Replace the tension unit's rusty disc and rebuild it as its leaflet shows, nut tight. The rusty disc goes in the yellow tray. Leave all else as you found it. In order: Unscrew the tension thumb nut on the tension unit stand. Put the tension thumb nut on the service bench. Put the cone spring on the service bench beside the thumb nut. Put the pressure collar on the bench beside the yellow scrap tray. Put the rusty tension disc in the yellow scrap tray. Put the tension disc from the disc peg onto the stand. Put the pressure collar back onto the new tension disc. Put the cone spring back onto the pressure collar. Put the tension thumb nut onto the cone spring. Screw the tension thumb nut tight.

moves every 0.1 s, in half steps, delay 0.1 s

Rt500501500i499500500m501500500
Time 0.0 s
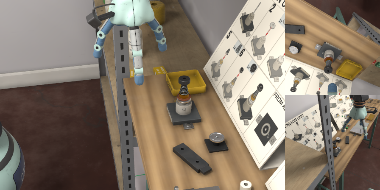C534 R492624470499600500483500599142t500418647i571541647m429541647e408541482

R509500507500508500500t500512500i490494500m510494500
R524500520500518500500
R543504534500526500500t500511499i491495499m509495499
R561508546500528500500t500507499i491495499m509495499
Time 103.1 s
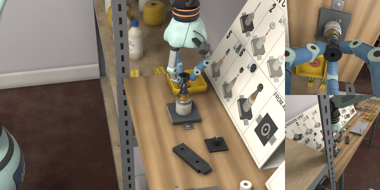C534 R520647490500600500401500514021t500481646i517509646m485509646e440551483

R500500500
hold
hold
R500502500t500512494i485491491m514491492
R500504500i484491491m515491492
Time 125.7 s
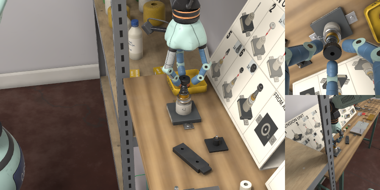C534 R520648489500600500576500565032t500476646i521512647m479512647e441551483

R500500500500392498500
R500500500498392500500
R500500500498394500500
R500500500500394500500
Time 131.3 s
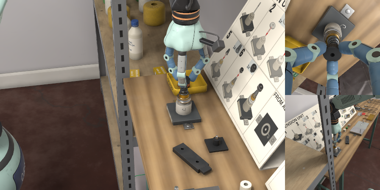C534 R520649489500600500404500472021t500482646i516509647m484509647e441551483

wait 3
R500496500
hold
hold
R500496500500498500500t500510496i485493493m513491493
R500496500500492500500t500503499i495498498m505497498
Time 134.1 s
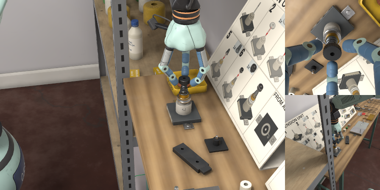C534 R520649489500600500587500549033t500475646i521512646m478512647e441551483

R500500500498392498500
R500500500498392500500
R500502500500394500500
R500502500500392500500
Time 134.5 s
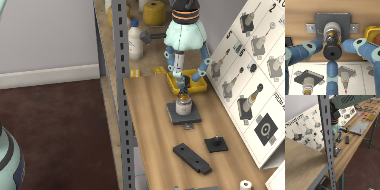C534 R520649489500600500525500597033t500475646i521512646m478512647e441551483

R500500500500390500500
R500500500500392500500
R500500500500394498500
R500500500500394498500
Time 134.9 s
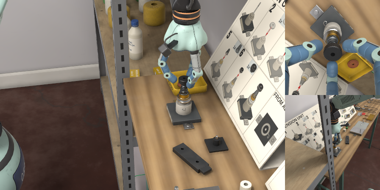C534 R520649489500600500446499584033t500475646i521512646m478512647e441551483

R500500500498392500500
R500500500498400500500
R500500500500438500500
hold
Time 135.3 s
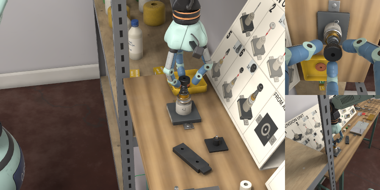C534 R520649489500600500402500521033t500475646i521512646m478512647e441551483

hold
hold
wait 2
R500502500
hold
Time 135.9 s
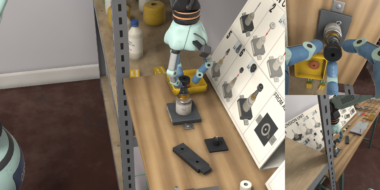C534 R520649489500600500401500512033t500475646i521512646m478512647e441551483

hold
hold
R500500500500502500500t500505500i496498500m504498500
R500500500500504500500
R500500500500506500500m504498500
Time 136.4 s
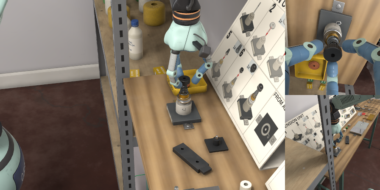C534 R520649489500600500401500513030t500478646i520512646m480511647e441551483

R500500500500512500500t500505500i496498500m505498500
R500500500500528500500t500505500i496498500m502499500
R500500500500548500500t500501500i500499500
R500500500500570500500t500506497i492495496m509494495
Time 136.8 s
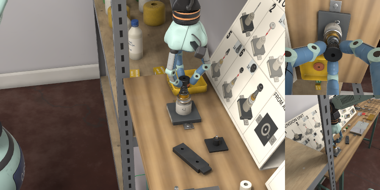C534 R520649489500600500404500529024t500481647i518510647m483511647e441551483

R500502500500586500500t500512494i484491491m516489491
R500502500500592500500t500513493i483492490m516489490
R500500500500594500500t500514493i481491490m517488490
R500500500500594500500t500515492i480491488m519487488
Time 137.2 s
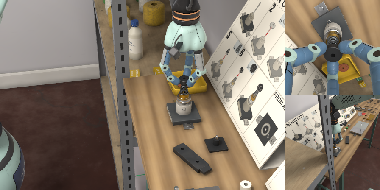C534 R520649489500600500441500581021t500482646i517509646m484510646e441551483

R500500500502594500500t500516492i479490488
R500500500502596500500
R500498500500596500500
R500498502500596502500
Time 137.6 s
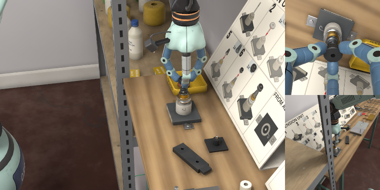C534 R520650489500600500508500600021t500482646i517509646m484510646e441551483

R500500502500596500500
R500500500500594500500
R500500500502596500500
R502500500502594500500
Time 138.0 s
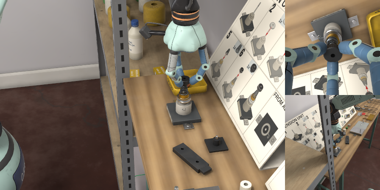C534 R520650489500600500572500570021t500482646i516509646m484510646e441551483

R502500500500594500500t500514493i481492490m517488490
R502500500500582500500t500516492i479491488m519486488
R502500500500568500500
R502500500500564500500i478492488
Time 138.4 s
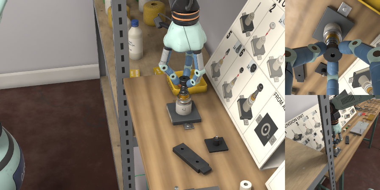C534 R520650489500600500599500512021t500482646i517508646m485510646e441551483

R502500500502564500500m518486488
R502500500502566500500
R502498500500560500500
R502498500500546500500
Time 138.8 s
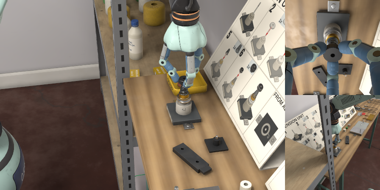C534 R520650489500600500595500470021t500482646i517508646m485510646e441551483

R502500500500530500500
R502500500500522500500
R500500500500494500500
hold
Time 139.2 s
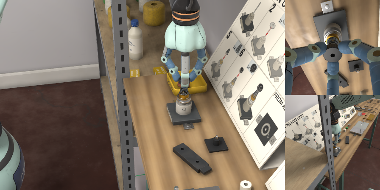C534 R520650489500600500584500446021t500482646i517508646m485510646e441551483

hold
hold
hold
R500500500500510500500t500518490i476491486m520484486
R500500500500520500500t500520489i474490484m522483484
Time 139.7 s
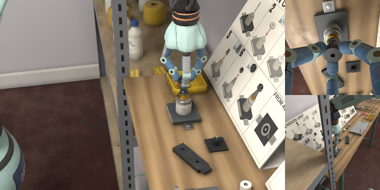C534 R520650489500600500588500452020t500482646i516509646m484509646e441551483

R500500500500522500500i473490484
R500500500500522500500m522482484
R502500500500522500500
R502500500500522500500i473491484m522481484
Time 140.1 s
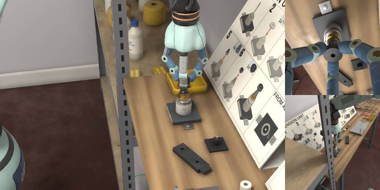C534 R520650489500600500578500438020t500483646i517509646m485510646e441551483

R500500500500522500500
R500500500500524500500
R500500500500524500500
R500500500500522500500
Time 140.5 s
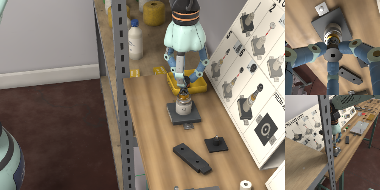C534 R520650489500600500567500426020t500483646i517508646m485510646e441551483

R502500500500522500500
R502500500500522500500
R500500498500518500500i472492484m521480484
R500500498500512500500
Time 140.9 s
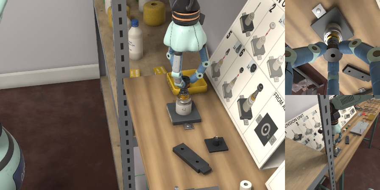C534 R520650489499600500555500416020t500482646i517508646m485510646e441551483

R502500500500510500500
R502500500500508500500
R500500500500508500500t501520489i471494484m520479484
R500500500500510500500
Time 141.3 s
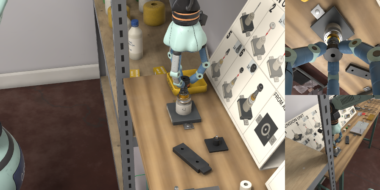C534 R520650489499600500550500413020t500482646i517508646m485510646e441551483

R502500500500510500500
R502500500500508500500
R500500498500508498500
R500500498500510498500
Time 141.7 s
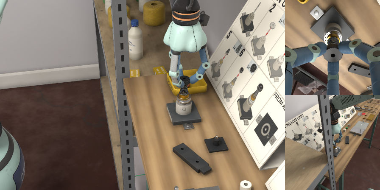C534 R520650489499600500546500411020t500482646i517508646m485510646e441551483

R502500500500510500500t501520489m519478484
R502500500500508500500
R500500500502508500500
R500500500500510500500t501520489i470495483m519478484
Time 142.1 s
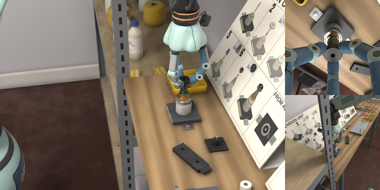C534 R520650489500600500540500409020t500482646i517508646m485510646e441551483

R502500498500510500500
R502500500500510500500
R500500500500510500500
R500500498500510500500
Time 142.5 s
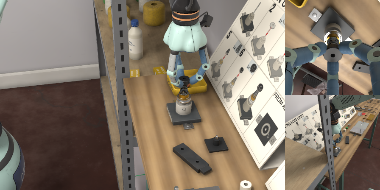C534 R520650489500600500535500407020t500482646i516509646m485510646e441551483

R500500498500510500500
R500500500500508500500
R500500500500508500500
R500500498500510500500
